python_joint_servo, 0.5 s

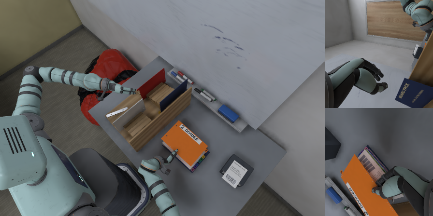R joints 43 54 -70 123 28 -90 -71, 482 -190 852, 100 4 -8, -8 -8 -99, 0, tips 14 34 104, 17 44 105, 3 41 105. L joints 51 78 -51 123 -17 -3 70, 502 128 1065, 69 -43 -58, -6 77 -64, 15, tips 13 -26 104, 17 -53 105, 3 -53 105. Torso joints 252. Base. Camera 308 -381 1872, 26 37 -89, 73 -68 -8
right.servo_j([0.749, 0.943, -1.214, 2.140, 0.496, -1.568, -1.232])
right.gripper.move(0.000)
right.move_thumb(0.014, 0.034, 0.104)
right.move_index(0.017, 0.044, 0.105)
right.move_middle(0.003, 0.041, 0.105)
left.servo_j([0.894, 1.355, -0.892, 2.154, -0.299, -0.047, 1.215])
left.gripper.move(0.015)
left.move_thumb(0.013, -0.026, 0.104)
left.move_index(0.017, -0.053, 0.105)
left.move_middle(0.003, -0.053, 0.105)
torso.move(0.252)
base.move(0.000, 0.000, 0.000)

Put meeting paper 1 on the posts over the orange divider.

right.servo_j([0.749, 0.943, -1.214, 2.140, 0.494, -1.568, -1.232])
right.move_thumb(0.016, 0.063, 0.088)
right.move_index(0.016, 0.026, 0.096)
right.move_middle(0.005, 0.029, 0.097)
left.servo_j([0.747, 1.261, -0.659, 2.158, 0.768, -0.454, 0.335])
left.move_thumb(0.013, -0.025, 0.104)
